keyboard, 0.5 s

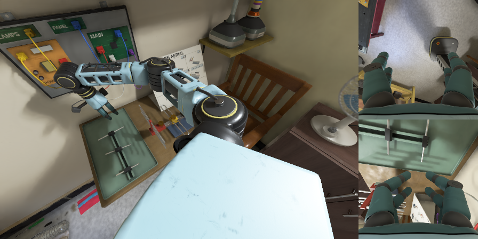R -329 458 399, 15 98 12, -70 2 71, 27, tips 19 -21 131, 19 22 131, -19 22 131, -19 -22 131. L -408 304 -375, 0 100 0, 41 0 91, 112, tips 19 66 131, 19 -66 131, -19 -66 131, -19 66 131. Base. Head -66 52. Camera 1416, 0 79 62, 100 0 0

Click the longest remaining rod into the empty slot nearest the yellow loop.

R> a21 f64 s8 i1 e3 x1
